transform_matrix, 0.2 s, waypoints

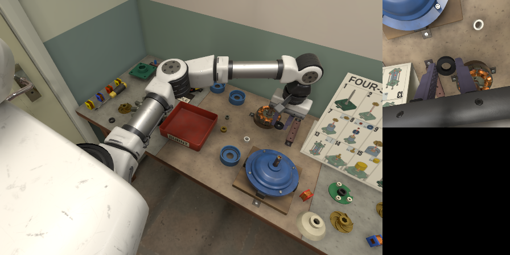R 772 -271 926, -1 1 -100, 2 100 1, 30. Base. Camera 199 -266 1499, 54 34 -77, 53 -85 -1
matrix: -1.000 0.018 -0.010 0.772 0.018 1.000 0.009 -0.271 0.010 0.009 -1.000 0.926; gripper: 0.030
base: 0.000 0.000 0.000

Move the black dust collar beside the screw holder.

matrix: -1.000 0.018 -0.006 0.776 0.018 1.000 0.009 -0.270 0.006 0.009 -1.000 0.872; gripper: 0.001
